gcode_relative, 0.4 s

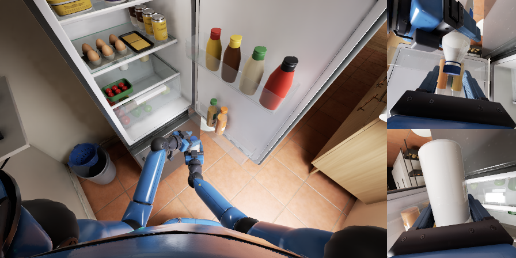R 560 40 -15, 97 12 -21, -12 99 0, 72. L 544 38 83, 57 -58 -58, 71 70 0, 56. Camera 103 6 801, 57 4 -82, 7 -100 0

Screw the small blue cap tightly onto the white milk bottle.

T1 G91 G1 X0.0 Y0.0 Z0.0 A0.0 B0.0 C0.0 S62.1
T2 G91 G1 X1.4 Y-0.3 Z-4.0 A9.8 B10.5 C19.5 S56.5
